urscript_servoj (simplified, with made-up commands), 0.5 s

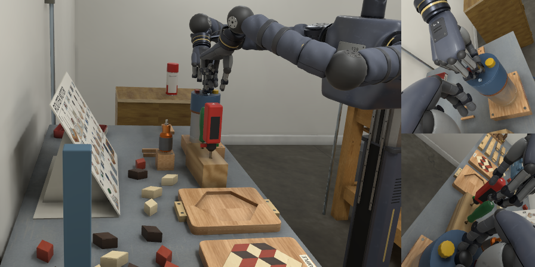R joints 80 54 -72 99 107 -71 -35, 518 -180 218, -1 0 -100, 22 98 -1, 17, tips 15 27 124, 23 59 125, 7 60 125, -10 40 60, -21 39 55. L joints 85 18 -70 83 95 -72 -19, 543 -49 258, 0 0 -100, -15 99 0, 33, tips 14 -23 124, 24 -70 125, 7 -70 125, -10 -40 66, -21 -39 59. Torso joints 744. Base. Camera 1144 1195 509, -39 -88 -28, -92 39 7
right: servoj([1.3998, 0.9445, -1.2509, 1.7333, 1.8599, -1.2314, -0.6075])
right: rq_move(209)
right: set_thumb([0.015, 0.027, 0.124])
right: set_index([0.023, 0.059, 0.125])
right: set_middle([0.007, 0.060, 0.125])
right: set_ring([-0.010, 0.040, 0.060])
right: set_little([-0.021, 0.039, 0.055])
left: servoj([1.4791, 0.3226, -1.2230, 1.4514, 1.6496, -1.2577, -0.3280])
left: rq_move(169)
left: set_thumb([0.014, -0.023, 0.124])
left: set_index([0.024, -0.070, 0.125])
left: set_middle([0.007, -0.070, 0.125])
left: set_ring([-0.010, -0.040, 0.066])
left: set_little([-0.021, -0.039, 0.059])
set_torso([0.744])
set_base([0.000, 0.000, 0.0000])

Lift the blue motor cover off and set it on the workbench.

right: servoj([1.4618, 0.9297, -1.2149, 1.7170, 1.8920, -1.3049, -0.5725])
right: rq_move(249)
right: set_thumb([0.016, 0.036, 0.122])
right: set_index([0.023, 0.054, 0.124])
right: set_middle([0.006, 0.056, 0.123])
right: set_ring([-0.010, 0.040, 0.058])
right: set_little([-0.021, 0.040, 0.052])
left: servoj([1.4791, 0.3232, -1.2229, 1.4526, 1.6495, -1.2576, -0.3276])
left: set_thumb([0.015, -0.023, 0.124])
left: set_middle([0.007, -0.071, 0.125])
left: set_ring([-0.010, -0.041, 0.066])
left: set_little([-0.021, -0.039, 0.060])
set_base([0.000, 0.000, 0.0001])
